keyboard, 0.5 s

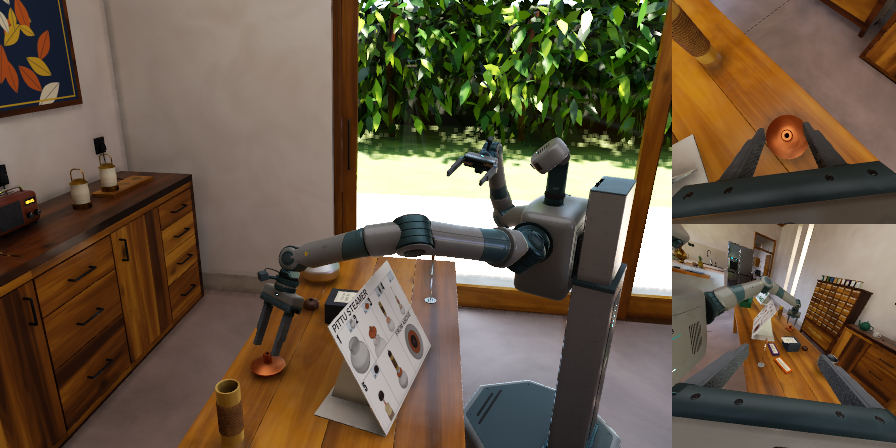R 509 514 1990, -61 26 -75, -79 -12 60, 128. L -201 810 1255, -31 90 -31, -70 0 71, 70. Base. Camera 890, 0 34 94, 100 1 0

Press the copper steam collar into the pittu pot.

L> a1 f22 w1
